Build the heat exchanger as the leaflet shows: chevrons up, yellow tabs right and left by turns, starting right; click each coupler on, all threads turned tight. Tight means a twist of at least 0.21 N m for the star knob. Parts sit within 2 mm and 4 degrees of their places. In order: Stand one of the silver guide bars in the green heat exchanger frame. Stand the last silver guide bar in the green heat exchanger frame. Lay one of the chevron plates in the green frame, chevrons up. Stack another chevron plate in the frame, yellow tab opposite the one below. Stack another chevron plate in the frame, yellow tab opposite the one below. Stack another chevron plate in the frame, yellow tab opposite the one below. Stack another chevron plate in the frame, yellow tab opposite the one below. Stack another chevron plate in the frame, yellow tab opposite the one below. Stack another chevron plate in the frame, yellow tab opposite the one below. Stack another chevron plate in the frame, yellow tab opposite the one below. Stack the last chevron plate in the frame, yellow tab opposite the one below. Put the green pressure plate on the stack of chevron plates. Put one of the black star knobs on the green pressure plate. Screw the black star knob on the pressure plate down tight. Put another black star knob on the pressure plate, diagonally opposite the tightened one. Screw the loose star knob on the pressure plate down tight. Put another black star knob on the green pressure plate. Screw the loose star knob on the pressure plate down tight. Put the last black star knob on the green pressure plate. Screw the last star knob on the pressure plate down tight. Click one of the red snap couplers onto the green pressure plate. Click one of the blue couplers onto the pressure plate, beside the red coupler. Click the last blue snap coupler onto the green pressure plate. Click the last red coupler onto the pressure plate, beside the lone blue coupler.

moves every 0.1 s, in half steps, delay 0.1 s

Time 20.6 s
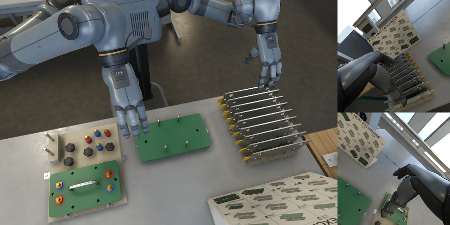C559 R480616320500600500530500405096t517487622i529606624m506607625r482607621e390603351 L577638373500600500470499595096t517513622i529394623m506393625r482393621e578647466

hold
R500494500 L500494500
R500482500e500482500 L500482500e500482500
R500464500e500464500 L500464500e500464500
R499452502e500454500 L499452502e501454498
R499450502e502456501 L499450502e502454497
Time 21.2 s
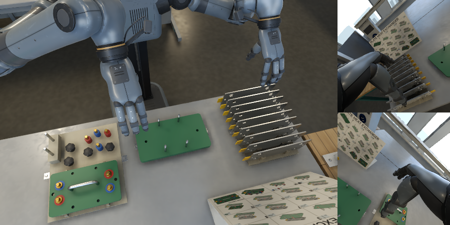C559 R480611320500600500530500405096t517487622i529606624m506607625r482607621e390599351 L577633373500600500470499595096t517513622i529394623m506393625r482393621e578643466

R500454500e503458500 L500454500e501458498
R500458500e500458500 L500458500e500458500
R500460500e500458500 L500460500e500460500
R499462502e500462500 L500462500e500462500
R499470502e498466499 L500470500e498466503
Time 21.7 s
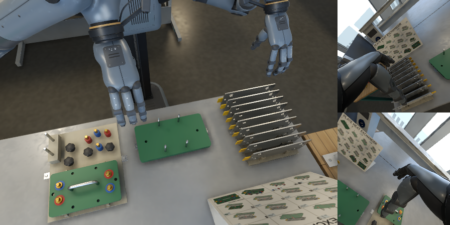C559 R480599320500600500530500405096t517487622i529606624m506607625r482607621e390588351 L577621373500600500470499595096t517513622i529394623m506393625r482393621e578631466

R500486500e497478500 Le495480506
hold
hold
hold
hold
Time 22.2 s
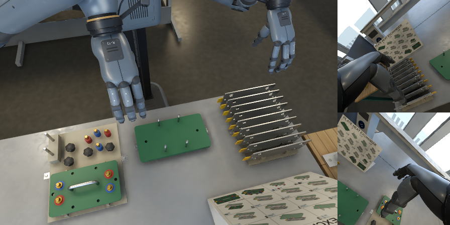C559 R480596320500600500530500405096t517487622i529606623m506607625r482607621e390583351 L577618373500600501470499595096t517513622i529394623m506393625r482393621e578626466

hold
Lr500502500
Lr502520501
Lr504551488
Lr505561459
Lr503542450
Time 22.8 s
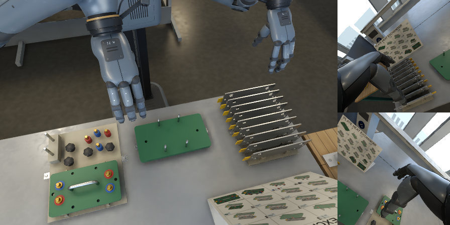C559 R480596320500600500530500405096t517487622i529606623m506607625r482607621e390583351 L577618373500600500470499595096t517513622i529394623m506393625r486433616e578626466

hold
hold
Lr500500494
Rt500502501i500498501m500497500r500497500 L498502499t500497501i500502501m500503500r500499495
Rt500508502i499492501m500492500r501492500 L496522492t500492502i499508501m500508500
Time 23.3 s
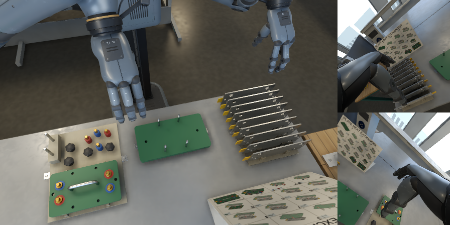C559 R480596320500600500530500405096t517487622i529606624m506607625r482607621e390583351 L577618373500600500470499595096t517513622i529394623m506393625r487461569e578626466

Rt500511501i499489501m500488500r501488500 L495546484t500488502i499511501m500512500
Rt500511501i499488500m500488500r501489500 L495570474t500490501i499512500m500512500
Rt500512500i499489500m500488500r501488500 L492586467t500489500i499511500m500512500
Rt500512500i499488500m500488500r501488500 L491590466t500491499i499512500m500512500
Rt500511500i499488500m500488500r501488500 L491592466t500490500i499512500m500512500
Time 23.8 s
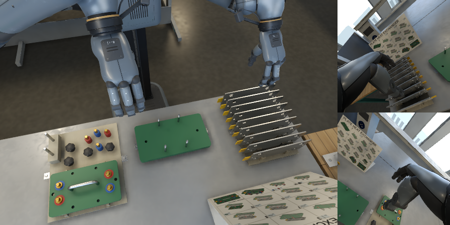C559 R480596320500600500530500405069t517504624i527588625m506589625r484589621e390583351 L575634367500600501470499595070t517497624i527411625m506411625r487460566e576630468

Rt500511500i499489500m500488500r501488500 L491592466t500489500i499511500m500512500
Rt500510500i499488500m500488500r501488500 L491590468498500499500t500489500i499512500m500512500
Rt500509500i499489500m500489500r501489500 L493574472t500490500i499512500m500512500
Rt500509500i499494500m500495500r500495500 L494556478t500491500i499512500m500512500
Rt500499500i500499500m500499500r500497500 L496530489t500490500i499506500m500505500
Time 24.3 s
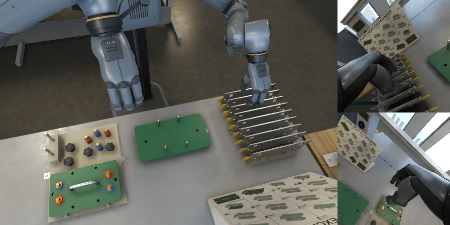C559 R480596320500600500530500405034t517519624i526570625m506571625r485571621e390583351 L573657359500600501470499595035t517481624i526431625m506430625r487460566e573637468

Rt500506499i500495499m500497499 Lt500490500i500504500m500505500
Rt500502500i500499500m500498500 L500500500t500494499i500505499m500504499
Rt500505499i500497499 Lt500499500i500501500m500502500
Rt500501500i500501500 Lt500498499i500501499m500501499
R503500502501500498500t500501500i500501500 Lt501489497i500504498m500504498r500500498
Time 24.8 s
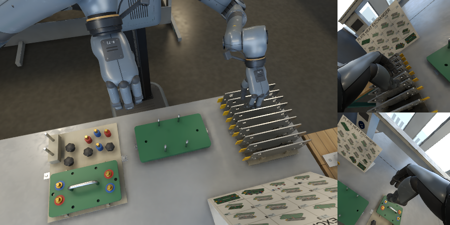C559 R480596320500600500530500405026t517525623i525566624m506569625r485569621e390583351 L573659358500600500470500595018t517472624i525438625m506437624r487460566e572638467

R508502506503500492500 Lt500499500i500499500m500500501r500500501
R518506513508498486500 Lt500499500i500500501m500501500r500500501
R526508522514498478500e493514500 Lt500495499i500502500m500503499r500500498
R534510528520498470500e487518500 Lt499502501i500499500m500499500r500499500
R540506537526500462500e484524501 Lr500500501
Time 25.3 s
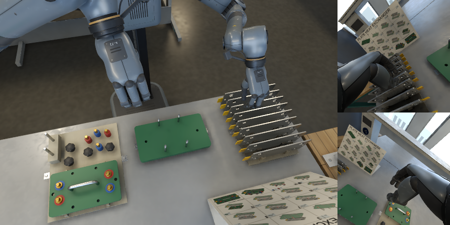C559 R485597324513599507532503405027t517525623i525568624m506569625r485569621e389585351 L573659358500600500470500595008t518465622i525440624m506440623r487460565e572638467

R545500546532502454500e480524503 Li500497501
R548490553542504447500e480532503
R549478559551506441500e476534505
R546462559561510438500e476540505
R537444557572514434500e471544509
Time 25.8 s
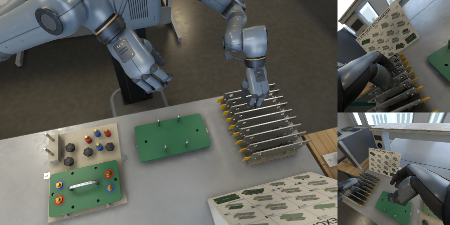C559 R499594339556574539534522409027t517525623i525568624m506569625r485569621e384592352 L573659358500600500470500595016t516469624i525437625m506437624r487460567e572638467

R527426547583516432500e469544512
R512410531594518430500e466548515
R494398508606520432500e464550518
R474396481616522432500e464552521
R456398452623522432500e465550524
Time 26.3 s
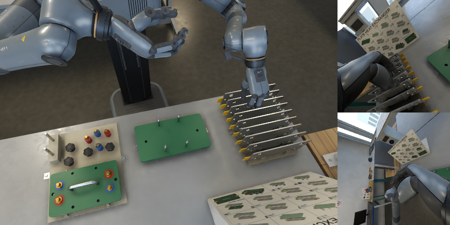C559 R504568347584484551549564440027t517525623i525568624m506569625r485569621e377603355 L573659358500600500470500595016t516469624i525437625m506437624r487460567e572638467

R436412425630520432500e461550529
R418434399635518433500e462546531
R405466377637518433500e462544534
R397504366639520434500
R391546364638520435500
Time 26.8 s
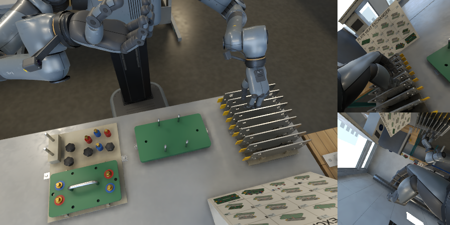C559 R482549320552421467585552510027t517525623i525568624m506569625r485569621e367614362 L573659358500600500470500595016t516469624i525437625m506437624r487460567e572638467

R390584373636522434500
R394618388632526436500
R400646413627530440500e466522539
R406664442622534444500
R413672470615538449500
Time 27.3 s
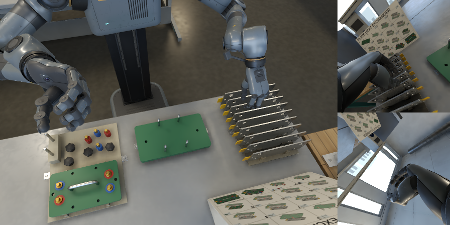C559 R453580288506495400597477507027t517525623i525568624m506569625r485569621e357623373 L573659358500600500470500595016t516469624i525437625m506437624r487460567e572638467

R421674499608540456500e473512537
R424672521601542461500e474510538
R419666535596548464500e475512541
R417656538588550466500e477512540
R418634536575550469500e477510540
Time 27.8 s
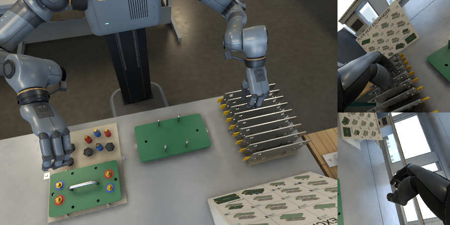C559 R431628292489579440573465441027t517525623i525568624m506569625r485569621e350627384 L573659358500600500470500595016t516469624i525437625m506437624r487460567e572638467

R427612535562546474500
R437592535553540479500
R448574533543534482500e489508529
R460554530534528488500e489502522
R469538525526522492500e492498514
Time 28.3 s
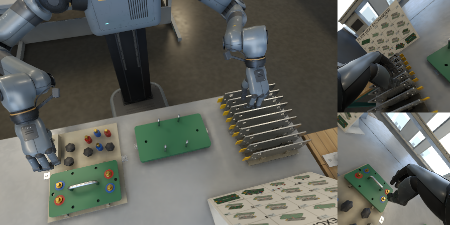C559 R414655303497599490538492408027t517525623i525568624m506569625r485569621e346630394 L573659358500600500470500595016t516469624i525437625m506437624r487460567e572638467

R481526516516514495500
R491512508507506498500
R498504503
hold
hold
B498500503
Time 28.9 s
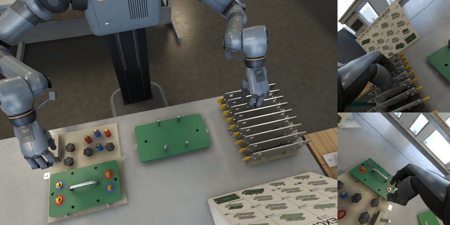C559 R411659307500600500530500405027t517525623i525568624m506569625r485569621e344631397 L573659358500600500470500595016t516469624i525437625m506437624r487460567e572638467

B491500512
B481500526
R501496506 L501496508 B471499541
R502494507 B462498554
L501498508 B455497564
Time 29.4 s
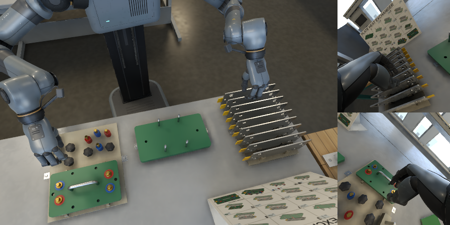C559 R419660310500600500536500407027t517525623i525568624m506569625r485569621e346631397 L577659372500600501464499593016t516469624i525437625m506437624r487460567e569638482

R500498503 B450497569
B446496573
B445496574
R499498502 B446496573
B450497567
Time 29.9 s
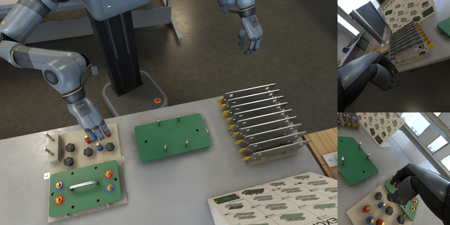C559 R447659332500600500559500420027t517525623i525568624m506569625r485569621e355631395 L584659433500600500441500581016t516469624i525437625m506437624r487460567e547638536

B455497560
B462498551
B470498539
R500502497 L501500496 B480499525
R499504494 B491499511
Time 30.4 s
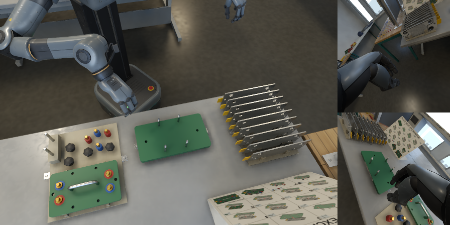C559 R465659355500600500575500434027t517525623i525568624m506569625r485569621e362631397 L577659483500600500425500566016t516469624i525437625m506437624r487460567e519638576

R499504494 L503502492500500500500 B503499507
B514500517
R505504496 B525500536
L506504502 B534501553
R509500502 B543502564
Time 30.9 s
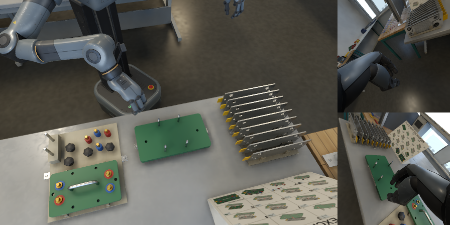C559 R475659355501600500579499439027t517525623i525568624m506569625r485569621e370631392 L580659489501600500421501562016t516469624i525437625m506437624r487460567e518638579

L503504502 B549503572
L502502501 B553504576
B555504578
B554504575
B550504570
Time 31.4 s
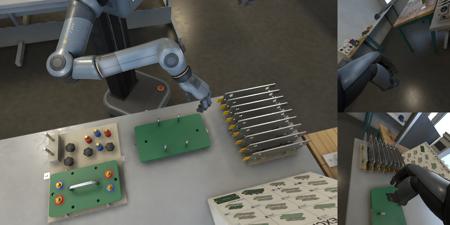C559 R534660360500600500592500460027t517525623i525568624m506569625r485569621e423631369 L601659516500600500408500540016t516469624i525437625m506437624r487460567e518638587

B545503562
B537503550
B528502536
L496496499 B517501521
R494496498 L497496498
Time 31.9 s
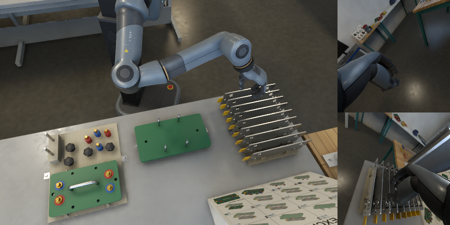C559 R582660375500600500598500481027t517525623i525568624m506569625r485569621e471631360 L614660542500600500402500519016t516469624i525437625m506437624r487460567e516638593

R492498497 L496496495 B500501493
R492498497 B499501484
B500501476
B500501468
R501502498 B500501459
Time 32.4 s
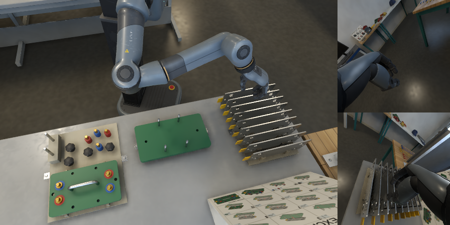C559 R579659372500600500598500478027t517525623i525568624m506569625r485569621e468631359 L616659537500600500402500522016t516469624i525437625m506437624r487460567e521638591

L500500497 B500501451
B500501444
B500501438
R498500499 B500501432
B500501427
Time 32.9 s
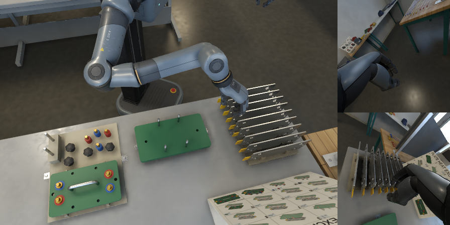C559 R556659353500600500592500460027t517525623i525568624m506569625r485569621e445631362 L624659509500600500408500540016t516469624i525437625m506437624r487460567e541639580

L498498499 B500501423
B500501420
B501501418
L500500500 B501501416
B500501416
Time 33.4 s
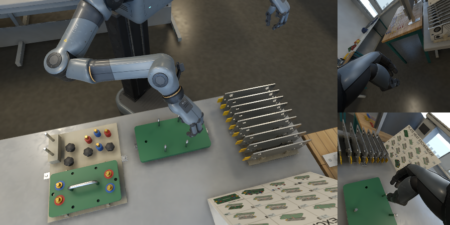C559 R515659333500600500577500436027t517525623i525568624m506569625r485569621e411631374 L624659464500600500423500564016t516469624i525437625m506437624r487460567e565639555

B500501416
R497498500500502500500 B501501419
B501501421
B501501425
R502500501 B501501429
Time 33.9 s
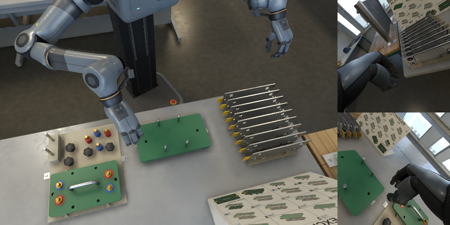C559 R468659326500600500553500415027t517525623i525568624m506569625r485569621e381631396 L611659418500600500446500584016t516469624i525437625m506437624r487460567e582638523

B500501435
B500501441
B501501450
R503500500 L502500501 B501501458
B501501464
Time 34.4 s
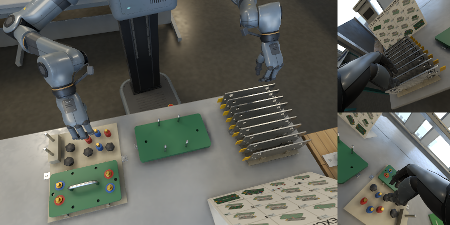C559 R431659331500600500532500405027t517525623i525568624m506569625r485569621e363631419 L592659387500600500467500594016t516469624i525437625m506437624r487460567e588638496

L502500501 B501501472
R502498501500498500500 L500500503 B501501482
B500501491
L503500502
hold
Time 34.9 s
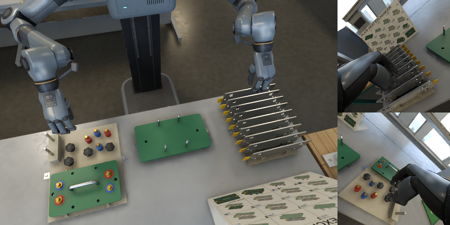C559 R418659335500600500524500403027t517525623i525568624m506569625r485569621e357631429 L582659376500600500476500597016t516469624i525437625m506437624r487460567e588638485

hold
hold
hold
R500500500
hold
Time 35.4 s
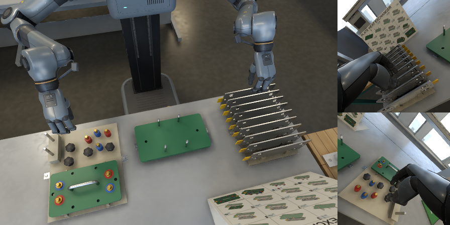C559 R418659335500600500524500403027t517525623i525568624m506569625r485569621e357631429 L583659376500600500476500597016t516469624i525437625m506437624r487460567e588638485

hold
R478504499498500499500 L515504514498500499500 B500500500
R457508498496500499500 L533508529494500498500
R438512496493500500500 L547510545491500498500
R425516497491500498500 L555512553490500497500
R419520495491500498500 L561518555490500497500
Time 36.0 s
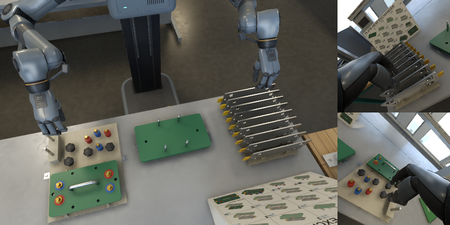C559 R408661334501600496525496403027t517525623i525568624m506569625r485569621e355630434 L591661383501600495476505597016t516469624i525437625m506437624r487460567e587639493

R422522494491500498500 L560524550492498497500
R436528492494500498500 L548530533
R453534493 L534530518498500499500
R470528493 L518520506
R485518496
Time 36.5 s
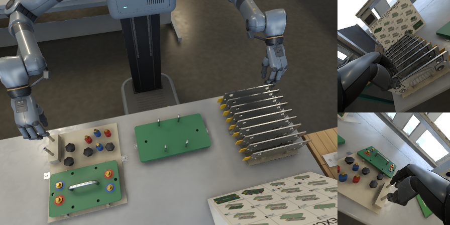C559 R391669332503600491525491404027t517525623i525568624m506569625r485569621e354631444 L603668392502599490476510596016t516469624i525437625m506437624r487460567e582640507

hold
hold
R500500500
hold
hold
L500500500
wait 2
R500508500
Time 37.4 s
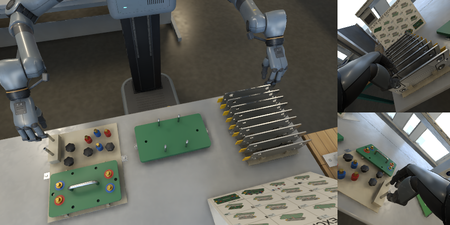C559 R390670332502600491525491403027t517525623i525568624m506569625r485569621e354632444 L604668392503599490476510596016t516469624i525437625m506437624r487460567e581640507

R498516499
R498524499498500499500
R500528500
R500528500
R500526500
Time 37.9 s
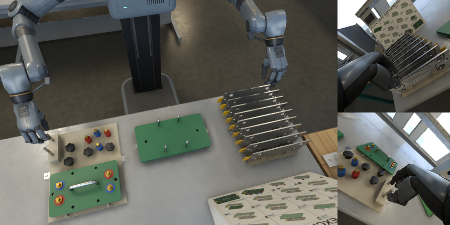C559 R390676331503600490525490404027t517525623i525568624m506569625r485569621e355634445 L604668392503599490476510596016t516469624i525437625m506437624r487460567e581640507

R500522500
R500518500
hold
hold
hold
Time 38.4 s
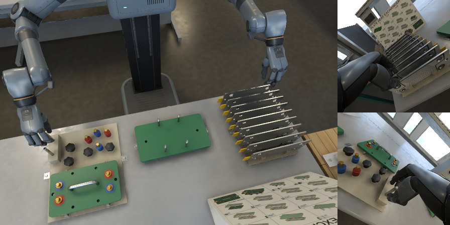C559 R390680331503599490525490404027t517525623i525568624m506569625r485569621e356636445 L604668392503599490476510596016t516469624i525437625m506437624r487460567e581640507

Rt500504500i500496500m500495500r500495500
hold
Rt500504500i500496500m500495500r501494500
Rt500504500i500496500m500495500r501494500
Rt500504500i500496500m500495500r501494500
Rt500504500i500496500m500495500r501494500
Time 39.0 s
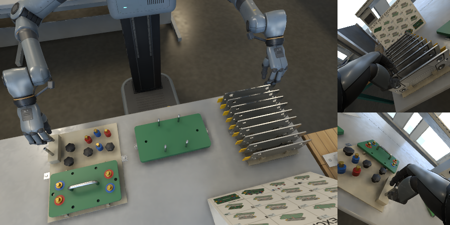C559 R390680331503599490524490404015t517531623i525562624m506561625r486561621e356636445 L604668392503599490476510596016t516469624i525437625m506437624r487460567e581640507

Rt500504500i500496500m500494500r501494500
Rt500504500i500496500m500494500r501494500
Rt500504500i500496500m500494500
Rt499500500i500495500
Ri500495500m500500499
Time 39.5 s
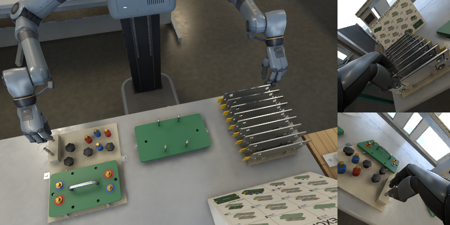C559 R390680331503599490524490404003t517535624i524556625m506554626r487552621e356636445 L604668392503599490476510596016t516469624i525437625m506437624r487460567e581640507

Rt500502500i500499500m500498499r500497500
Rt501508498i500499499m500497499r500496500
Rt501513496i500497498m500495498
Rt501510497
Ri500496498
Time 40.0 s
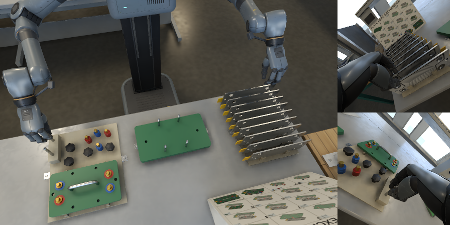C559 R390680331503600490525490404000t517537623i524554624m506554625r487549621e356636445 L604668392503599490476510596016t516469624i525437625m506437624r487460567e581640507

R500500500m500495498
hold
Ri500497499
R500492500
R500478500
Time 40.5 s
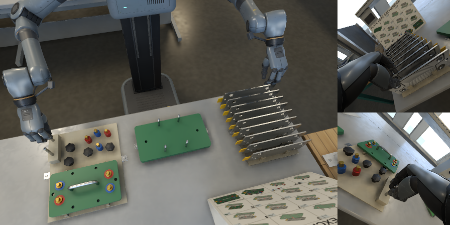C559 R390680331503600490524490404000t517537623i524553624m506554625r487548621e356636445 L604668392503599490476510596016t516469624i525437625m506437624r487460567e581640507

R500462500
R500450500
R513442502
R534438508t500510497i500496499m500494497
R562448511t500512496i500495498m500493497
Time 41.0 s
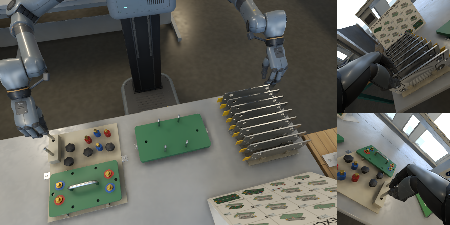C559 R392668332503599490525490404000t518537623i524553624m506554626r487548621e354632444 L604668392503599490476510596016t516469624i525437625m506437624r487460567e581640507

R586468512
R603486509
R608496508
R608500508500498500500
R608500508
